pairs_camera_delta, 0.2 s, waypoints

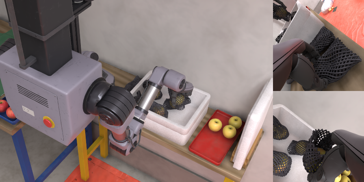R 189 34 1738, -3 72 69, 52 -58 63, 59, tips 15 8 124, 24 81 125, 5 82 125, -12 43 56, -28 40 51. L -150 6 1952, 10 56 82, -85 -38 36, 49, tips 15 -16 124, 23 -80 126, 5 -79 126, -11 -40 66, -27 -38 59. Base. Camera 1376, 3 -73 -69

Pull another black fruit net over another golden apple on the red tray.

R: position x=-2 y=+39 z=+38 rotation rx=+0.0 ry=+0.1 rz=+0.4 grip=-14 thumb thumb_x=+1 thumb_y=+15 thumb_z=-1 index index_x=-1 index_y=-8 index_z=-1 middle middle_x=+0 middle_y=-8 middle_z=-2 ring ring_x=+0 ring_y=-1 ring_z=+1 little little_x=+0 little_y=+0 little_z=+0 | L: position x=+0 y=-1 z=+0 rotation rx=-0.4 ry=-0.3 rz=-0.2 grip=-18 thumb thumb_x=+0 thumb_y=-9 thumb_z=+0 index index_x=-1 index_y=+11 index_z=+0 middle middle_x=+0 middle_y=+11 middle_z=+0 ring ring_x=+0 ring_y=+0 ring_z=+0 little little_x=+0 little_y=+0 little_z=+0 | base forward=+0 left=+0 turn_left=+0.0
